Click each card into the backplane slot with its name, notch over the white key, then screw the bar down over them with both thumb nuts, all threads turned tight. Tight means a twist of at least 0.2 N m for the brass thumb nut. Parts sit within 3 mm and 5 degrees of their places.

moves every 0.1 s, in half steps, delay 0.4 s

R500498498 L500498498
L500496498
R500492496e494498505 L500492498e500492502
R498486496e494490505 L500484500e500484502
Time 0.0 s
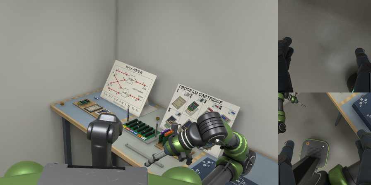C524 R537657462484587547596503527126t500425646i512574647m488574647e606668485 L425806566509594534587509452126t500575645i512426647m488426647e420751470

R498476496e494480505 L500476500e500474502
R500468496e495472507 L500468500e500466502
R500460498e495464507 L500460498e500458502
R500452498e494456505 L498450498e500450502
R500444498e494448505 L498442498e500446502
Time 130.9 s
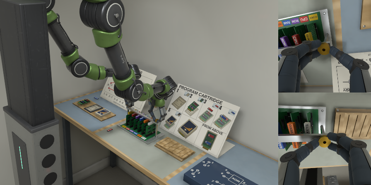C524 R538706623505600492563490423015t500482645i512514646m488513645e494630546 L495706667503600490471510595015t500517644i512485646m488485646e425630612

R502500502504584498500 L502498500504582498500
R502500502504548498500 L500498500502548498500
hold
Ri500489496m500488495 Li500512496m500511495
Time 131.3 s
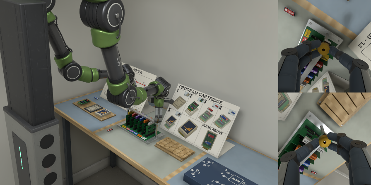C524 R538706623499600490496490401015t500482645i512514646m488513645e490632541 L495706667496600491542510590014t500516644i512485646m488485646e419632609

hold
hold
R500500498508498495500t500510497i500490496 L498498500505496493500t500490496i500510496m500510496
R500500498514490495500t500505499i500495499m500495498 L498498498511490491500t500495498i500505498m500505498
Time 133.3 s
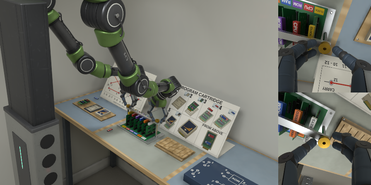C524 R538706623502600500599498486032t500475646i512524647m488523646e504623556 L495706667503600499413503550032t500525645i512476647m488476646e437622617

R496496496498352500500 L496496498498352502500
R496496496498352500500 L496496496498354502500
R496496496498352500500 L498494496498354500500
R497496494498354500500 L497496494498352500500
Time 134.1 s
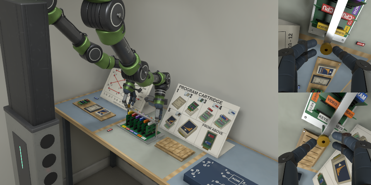C524 R538706623500600502508498600032t500475646i512524647m488523646e501615569 L495705667501600501455502411032t500525645i512476647m488476646e441614631

R500498496500352498500 L500498496498352498500
R500498496500352498500 L500498496498352498500
R502498498502352498500 L500498496500352498500
R502498498502354498500 L500498496500354498500
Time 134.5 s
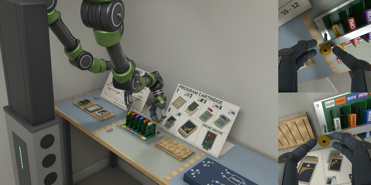C524 R538706623498600501433498574032t500475646i512524647m488523646e493624560 L495705667499600502535502406032t500525645i512476647m488476646e429624626

R502498498502364498500 L502498498500364498500
R502498500502378498500 L502498500502378498500
R502498500504404498500 L504498500502404498500
R502500500504428498500 L502498500502428498500
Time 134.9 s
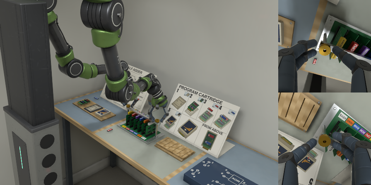C524 R538706623498600499400498501032t500475646i512524647m488523646e486631547 L495705667498600500592502461032t500525645i512476647m488476646e418631616

R502498500504456498500 L502498500502456498500
L500498498
hold
hold
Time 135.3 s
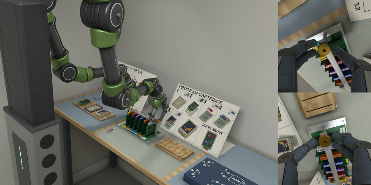C524 R538706623498600498422498437032t500475646i512524647m488523646e484634538 L495705667498600499596502530032t500525645i512476647m488476646e413634609

hold
hold
hold
hold
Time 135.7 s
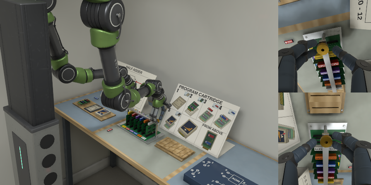C524 R538706623500600500436499423032t500475646i512524647m488523646e484634536 L495705667499600499588501547032t500525645i512476647m488476646e412634607

R498498498 L498500498
R496498496
L498500496
hold
hold
L498498498
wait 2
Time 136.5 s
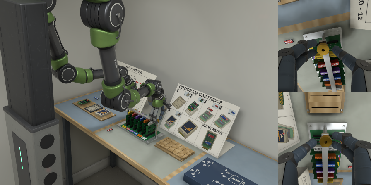C524 R538706623500600500436499423032t500475646i512524647m488523646e484634536 L495705667499600499588501547032t500525645i512476647m488476646e412634607

R500498498498502500500t500508500i500492500m500493501 L498498498500502500500t500493500i500508500m500507500
R500498500500506500500t500502499i500498499m500500501 L498498498500506500500t500498500i500502500m500501500
R500498500500514500500t500507498i500494498m500495499 L500498498500516500500t500494498i500506498m500505499
R498498498500528500500t500505500i500495500m500494500 L500498498500528500500t500495500i500506500m500505500
R498498498500554500500t500503501i500497501m500495500 L500498498500554500500t500496500i500505500m500504500
R498500496500580500500t500499501i500501501m500499500 L498498498500580500500t500502501i500499501m500504501
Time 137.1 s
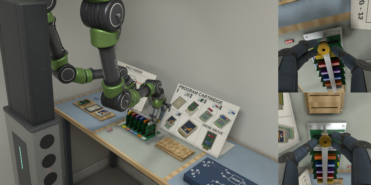C524 R538706623500600499436499424025t500478646i512521647m488521647e484634536 L495705666499600499588501547026t500522645i512479647m488479647e412634607

R500500496500608500500t500505498i500498499m500496498 L498500498500608498500t500497499i500503499m500502500
R500500498500628498500t500511495i500493497m500492496 L500498498500628498500t500490496i500507497m500505498
R502498500500642498500t500516493i500490496m500489496 L502498498500640496500t500488496i500509497m500506497
R500496498500648496500t500514494 L500496498500646496500t500487495i500508497m500507497
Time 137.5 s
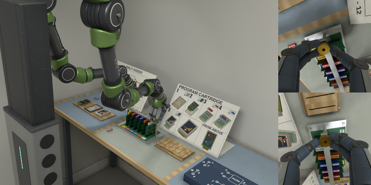C524 R538705623499600499422499437019t500481646i512517647m488518647e484634537 L495705666499600499596502529019t500519645i512483647m488483646e412634608

R500496496500650498500t500514495i500491497m500490497 L498496498498648496500t500487495i500508497m500509496
R498496498500648498500 L498496498498650498500t500486494i500509496m500510496
R498496498498648498500 L498496498498650498500
R498496498498648498500 L498496498498650500500i500509497
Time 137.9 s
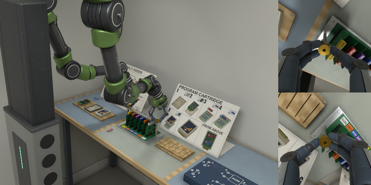C524 R538706623498600500400498501015t500483644i512515645m488515645e486632544 L495706666498600500592502462016t500518645i512486646m488484646e416632614

R498496498498648500500 L498494498500650500500
R498496498498648500500 L496494500500650500500
R498496498498650502500 L496494500500648500500
R498496498498650502500 L496494500500648502500
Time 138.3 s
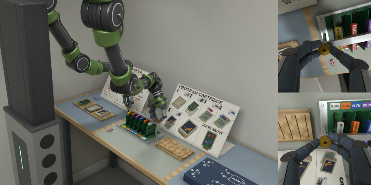C524 R538706623499600502433498574015t500483644i512515645m488514646e491625558 L495706666500600501535501406015t500517644i512486645m488485645e426625624

R498496498500650502500 L496496500500650502500
R498496498500650502500 L496496500502650502500
R498496498500650502500 L496494502502650502500
R498496500500650502500 L496494502504650502500
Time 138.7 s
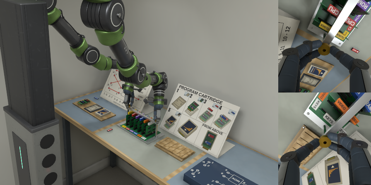C524 R538706623501600502508498600015t500483645i512515645m488514645e500616569 L495706666502600501456502410015t500517644i512486646m488485645e438616630

R498496500502650502500 L498494502504650502500
R498496500502650502500 L498494502504650502500
R498496500504650502500 L498494502504650502500
R500496500504650502500 L498496502504650500500
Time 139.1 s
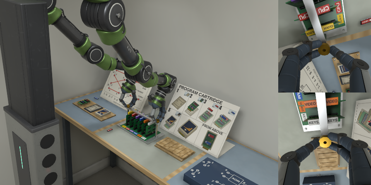C524 R538706623502600500578498562015t500483645i512515645m488514646e506614569 L495706666503600499404502471015t500517644i512486646m488485645e444613628

R500496500504650500500 L500496502504650500500
R500496500504652500500 L500494502504650500500
R500496500504652500500 L500494502504648500500
R500496500504650500500 L500494502504648498500
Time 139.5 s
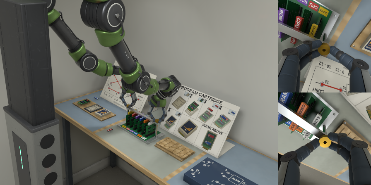C524 R538706623502600498599498486015t500483645i512515645m488514646e504621558 L495706666502600498414503551015t500517644i512486646m488485645e438621619

R500496500506648499500 L500496500504646498500t500487495i500510496m500509497
R500496500506644497500 L500494500504642498500
R500496500506630497500 L500494500504628498500
R500496500506610497500 L502494500504610496500
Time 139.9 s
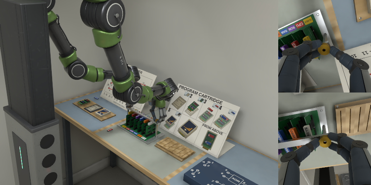C524 R538706623501600497557497418015t500482645i512515645m488514646e496629545 L495706666500600497479503598015t500517644i512486646m488485646e426629611

R502496500506576497500 L500494500504574496500
L500494500504542496500
hold
R500496500
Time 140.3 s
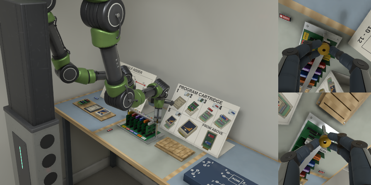C524 R538706623499600497477497403015t500482645i512514645m488514646e487634537 L495706666499600497558503581015t500517644i512486646m488485646e414634606

hold
hold
R500496498500498498500t500511496i500493498m500492497 L500494500500496500500t500490497i500509497m500508497
R500494498500490498500t500504499i500497499m500497499 L500494500500488500500t500496499i500504499m500503499
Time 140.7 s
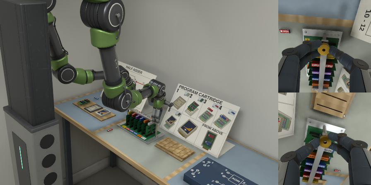C524 R538706623499600499460499408015t500483645i512515646m488514646e485634536 L495706666500600499572501570015t500517644i512486646m488484646e412634606

R500494498500468500500t500499500i500501500m500501500 L500494500500466500500t500501500i500499500m500499500
R498496498500440500500t500498500i500502500m500502500 L498494498500440500500t500502500i500498500m500499500
R498496498500408500500t500497500i500503500m500503500 L498496498500408502500t500503500i500497500m500498500
R498498498500384500500t500496500i500504500m500504500 L498498496500384502500t500504500i500497500m500497500
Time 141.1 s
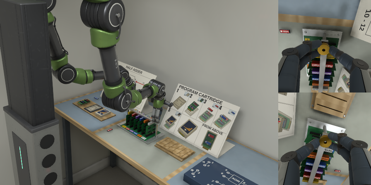C524 R538706623500600499461499408015t500483645i512515646m488515646e485634536 L495706667500600499571501570015t500517644i512485646m488484646e412634606

R500498500502366502500t500495500i500505500m500507500 L498498498500366502500t500506500i500493500m500495500
R498496500502358502500t500495500i500505500 L498498500502358502500t500506500
R498494502504354502500t500498500 L498496502502354502500t500503501i500496500
R498494502502352502500 L498496502502352502500
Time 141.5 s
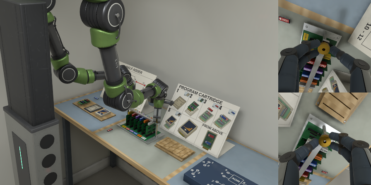C524 R538706623500600497494498400022t500479645i512518646m488518646e487634537 L495705667500600498543502590021t500520645i512482646m488481647e414634606

R496494500502352504500 L498496500502352502500
R496496498500352502500 L496496498502352504500
R496496498500352502500 L496496498500352504500
R496496498498352502500 L494494499500352504500
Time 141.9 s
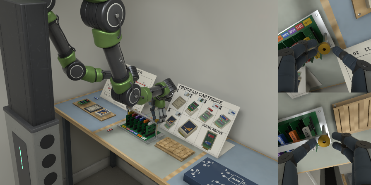C524 R538706623502600498565498424032t500474645i512523646m488524646e494630543 L495705666501600497468503595032t500526645i512476647m488477647e424630610

R496494496498352502500 L494494499498352502500
R496494496498352502500 L494496499498352502500
R496494496498352502500 L494496497498352502500
R496494496498352502500 L496496496498352502500
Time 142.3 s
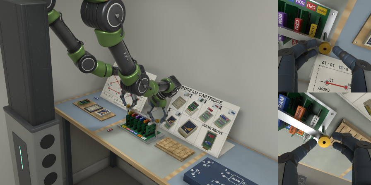C524 R538706623502600500600498496032t500475645i512524646m488524646e503623555 L495705666502600499409502541032t500525646i512476647m488476647e437622617

R496496496496352500500 L496494496498352502500
R496496496498352500500 L496494496498352502500
R498496496498352500500 L496496496498352500500
R497496494498354500500 L498498496498352500500
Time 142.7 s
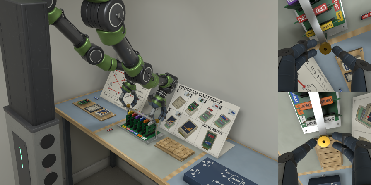C524 R538706623501600502564498577032t500475645i512524646m488524646e506614569 L495705666502600501412502452032t500525646i512476647m488476647e444613629

R499496494498354498500 L498498496498352500500
R500498496498352498500 L500496496496354500500
R500498496498352498500 L500496496498354498500
R500498496498352498500 L500498496498352498500
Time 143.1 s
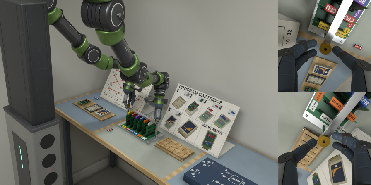C524 R538706623500600502497498600032t500475645i512524646m488524646e501615569 L495705667501600502465502406032t500525646i512476647m488476647e440615631

R500498496500352498500 L497498494498352498500
R500498496500352498500 L500498496498352498500
R500498496502352498500 L500498496500352498500
R502498498502354498500 L500498498500354498500
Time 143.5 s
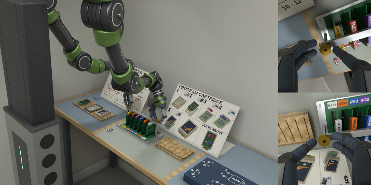C524 R538706623498600501426498567032t500475645i512524646m488524646e492624560 L495705667499600501544502410032t500525646i512476647m488476647e428624626

R502500498502364498500 L500498498500364498500
R502498500504378498500 L502498500502378498500
R502498500504404498500 L504498500502404498500
R502498500504428498500 L504500498502428498500
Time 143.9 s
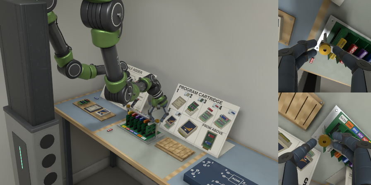C524 R538706623498600499400498491032t500475645i512524646m488524646e486631547 L495705667498600500596502471032t500525646i512476647m488476647e417631616

R502498500502456498500 L502498498502456498500
hold
hold
hold
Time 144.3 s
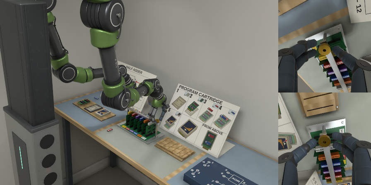C524 R538706623499600499429499430032t500475645i512524646m488524646e484634537 L495705667499600499592501538032t500525646i512476647m488476647e412634608

hold
hold
R498500500500502500500t500507500i500493500m500493500 L500498498500502500500t500492500i500507500m500508500
R498500500500506500500t500502500i500499500m500500501 L500500498500506500500t500498500i500501500m500502500
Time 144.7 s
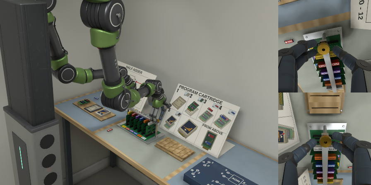C524 R538706623500600499436499423032t500475645i512524646m488524646e484634536 L495705667500600499588501547032t500525646i512476647m488476647e412634607

R498498500500516500500t500506498i500496499m500496499 L500500500500514500500t500493498i500506499m500506499
R498498498500528500500t500505500i500496500m500495500 L498500498500528500500t500494500i500505500m500505500
R498498496500554500500t500503500m500495500 L498498498500554500500t500495500
R498500496500580500500t500498501i500497501 L498498496500580500500t500502500i500504500m500499500
R500500496500608500500i500496500m500495500 L498500498500608500500t500495498i500503499m500504499
R500498498500628498500t500503499i500499499m500498499 L500498498500628498500t500488495i500507497m500508497
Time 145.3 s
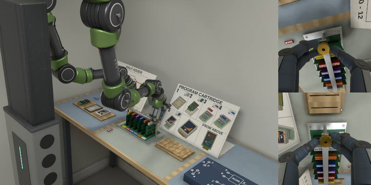C524 R538706623499600499434499425025t500479645i512520646m488521646e484634537 L495706667499600499589501545024t500521645i512480646m488481647e412634607

R502496500500640498500t500510497i500495498m500495498 L502496498500642496500t500482492i500509496m500512495
R502496500500646496500t500516494i500491496m500491496 L500496498498648496500t500483493m500510496
R502494500500648496500t500516494i500490496m500489496 L498496498498650496500m500510496
R500494498500650496500i500489496 L498494498498650498500
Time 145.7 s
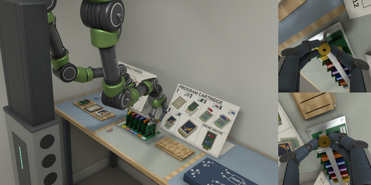C524 R538706623498600499411498455020t500479645i512516647m488516647e484633540 L495706666498600500600502509020t500520646i512484647m488483647e413633610

R498494498500650498500 L498494498500648498500
R498494498498650498500m500489496 L498494498500648498500
R498494498498648500500 L496494498498648500500
R498494498498648500500 L496494500498650500500
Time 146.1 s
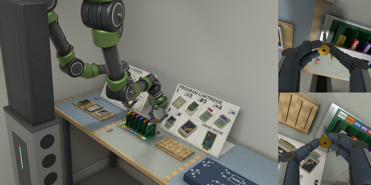C524 R538706623498600500405498531015t500483644i512515645m488515646e488629551 L495706666499600501576501435015t500517644i512486645m488485646e421629619

R498494498498648500500 L496494500500650502500
R498494498498650500500 L496494500500650502500
R498494498500650502500 L496494500502650502500
R498494498500650502500 L496494502502650502500
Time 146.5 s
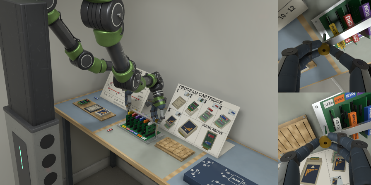C524 R538706623500600502458499591015t500483644i512514645m488515646e495621564 L495706666501600501505501400015t500517644i512486645m488485646e432621628

R498494500502650502500 L496494502502650502500
R498494500502650502500 L498494502502650502500
R498494500502650502500 L498494502504650502500
R498494500502650502500 L498494504504650502500
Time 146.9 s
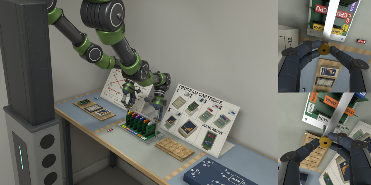C524 R538706623502600501537499593015t500483644i512514645m488515646e504613571 L495706666502600500431502428015t500517644i512486645m488485646e443613631

R498494500504650502500 L500494504504650500500
R500494500504652502500 L500494504504650500500
R500494500504652502500 L500494502506650499500
R500494500504652502500 L500494502506650497500
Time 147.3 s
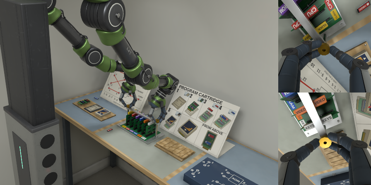C524 R538706623503600499593498536015t500483644i512514645m488515646e506617564 L494706666502600498400502502015t500517644i512486645m488485646e443617624

R500494500506652499500 L502494502506650497500
R500494500506650499500 L502494500504650498500
R500494500506648497500 L502494500504648498500
R500494500506644497500 L502494500504642498500
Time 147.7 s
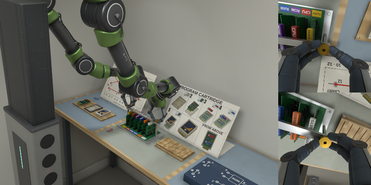C524 R538706623502600497590497457015t500482645i512514646m488515646e501626551 L494706666501600496433503574015t500517644i512485645m488485646e433626615

R500494500506630497500 L502494500506628495500
R500494500506610497500 L502494498506608495500
R500492500506576497500 L500494500504574496500
hold
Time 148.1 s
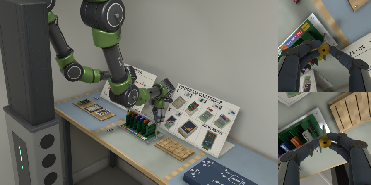C524 R538706623500600496530496405015t500482645i512514646m488514646e491632541 L495706667500600496509504599015t500517644i512485645m488485646e420632608

L500494498502518498500
L500494498t500486495i500509497m500513496
Rt500510497i500493498m500493498
Rt500509497i500494498
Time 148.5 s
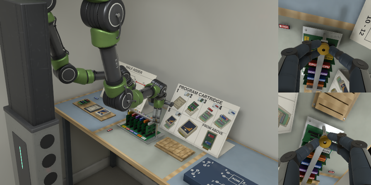C524 R538706623499600497467497406015t500482645i512514645m488514646e486634536 L495706667499600498566502575015t500516644i512485645m488484646e413634606

Rt500507498i500495498m500494498 Lt500489495i500508497m500510496
R498494500502498500500t500503499i500497499m500497499 L498494498500496500500t500496498i500503499m500504498
R498494500502492500500t500499500i500500499m500500499 L498494498500490500500t500501500i500499500m500499500
R498494500500470500500t500498500i500501500m500502500 L498494498500470500500t500502500i500498500m500498500
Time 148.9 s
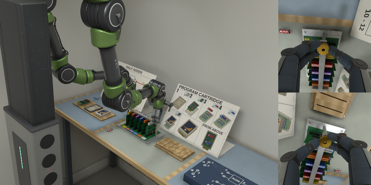C524 R538706623499600499460498408016t500482645i512515646m488515646e485634536 L495706667500600499572501570015t500516645i512484646m488484647e412634606

R498494498500442500500t500497500i500502500m500502500 L498496498500442500500t500503500i500497500m500497500
R498496498500410500500t500496500i500503500m500503500 L498498498500410502500t500504500i500496500m500497500
R498500498500386500500t500496500i500506500m500506500 L498500498500386502500t500506500i500494500m500495500
R498500500500368500500t500497500 L498498500500368502500t500506500
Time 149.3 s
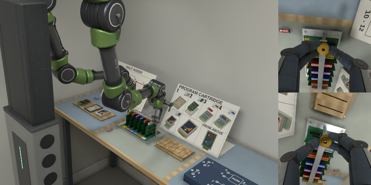C524 R538706623500600499462499407018t500481645i512516646m488517646e485634536 L495706667500600499569501572018t500517645i512483646m488482647e412634606

R498496502502358502500i500504500m500504500 L500496502502358500500
R498496502502354502500t500499500 L500496502502354500500t500501501
R498494500502352502500 L498496500502352502500
R498496500502352502500 L496496500502352502500
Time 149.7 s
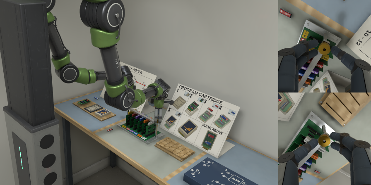C524 R538706623500600498510498401027t500477645i512521646m488521647e488633538 L495706666500600497528503596028t500523645i512478646m488478647e416633607

R496496498500352504500 L496494498500352504500
R496496498500352504500 L496494498500352504500
R496494496498352502500 L496494498500352504500
R496494496498354502500 L496496498500352502500
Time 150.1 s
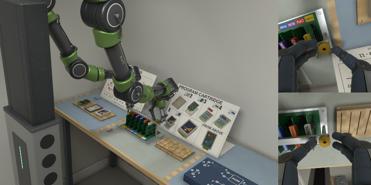C524 R538706623502600499578497438031t500475645i512523646m488524647e496629546 L495706666502600498451503587032t500525646i512476646m488476647e427629611

R496494496498354502500 L494496499498354502500
R496494496498354502500 L494496497498354502500
R496496496498352502500 L494494497498352502500
R496496496498352500500 L496496496498352502500
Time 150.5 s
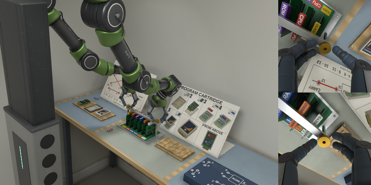C524 R538706623502600500599498515031t500475645i512524646m488524647e505621558 L495705666502600499403502523032t500525646i512476646m488476647e440620620

R496496496498352500500 L496496496498352502500
R495496494498352500500 L496496496498352500500
R497496494498352500500 L496496496498352500500
R500496496498352498500 L498496496498352500500
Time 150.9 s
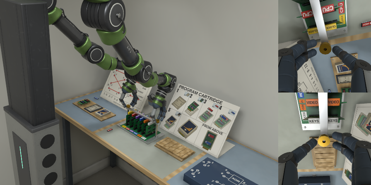C524 R538706623501600502557498582031t500475645i512524646m488524647e506614569 L495705666502600501416502445032t500525646i512476646m488476647e445613628

R500498496498352498500 L500498496496352500500
R500498496498352498500 L500498496496352498500
R500498496498352498500 L500498496498352498500
R500498496500352498500 L500498496498354498500
